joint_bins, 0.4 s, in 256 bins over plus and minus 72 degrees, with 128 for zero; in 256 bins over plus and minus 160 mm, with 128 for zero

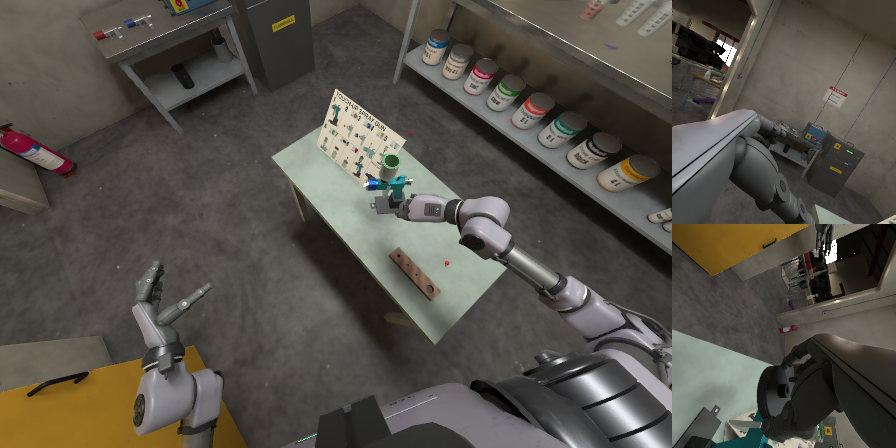R joints -23 55 129 61 -40 -61, 427 -328 318, 58 -8 -81, 24 97 8, 43, tips 15 6 124, 24 82 126, 5 45 63, -12 43 55, -28 40 51. L joints -40 23 139 -36 -25 121, 383 286 451, 78 -52 -36, -61 -77 -22, 96, tips 15 12 123, 26 -105 124, 5 -106 125, -16 -106 122, -40 -102 103. Torso joints 711. Base. Head -18 69. Camera 213 -17 958, 34 -11 -93, -31 -95 0

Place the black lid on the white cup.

176 108 107 145 84 109 73 128 128 128 128 128 128 128 128 128 128 128 128 128 128 128 128 127 128 129 128 127 255 128 128 128 128 128 128 128 128 128 128 128 128 128 128 128 128 128 128 128 128 128
